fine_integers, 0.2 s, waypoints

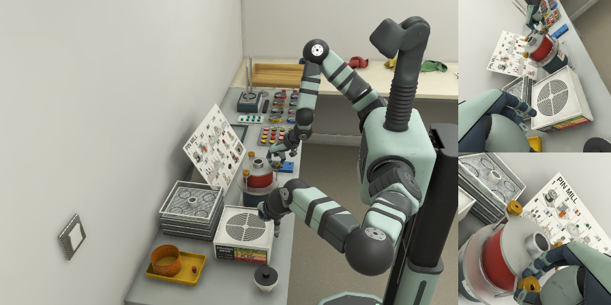R 415 -225 214, 0 -1 -100, 95 -31 0, 16, tips 14 25 104, 20 51 105, 6 57 105, -9 36 46. L 390 199 293, 0 0 -100, -49 87 0, 41, tips 13 -2 104, 12 -76 106, 5 -37 63, -8 -34 56. Base. Camera 303 1048 1118, 19 -81 -55, -98 -20 -5
41504,-22469,21379,25423,18382,-55,1627,1414,2516,10387,1964,5081,10502,608,5726,10529,-865,3639,4640,38981,19936,29298,7936,-30380,25,4123,1294,-235,10444,1248,-7578,10555,509,-3660,6253,-838,-3398,5553,0,0,0

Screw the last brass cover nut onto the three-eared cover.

41483,-22718,21345,28376,13285,-227,150,1507,4231,9774,1808,4270,10223,502,4448,10059,-863,3642,4632,38923,19846,29328,7937,-30389,28,4107,1257,-249,10400,1259,-7527,10558,509,-3661,6320,-839,-3396,5484,-8,-9,1
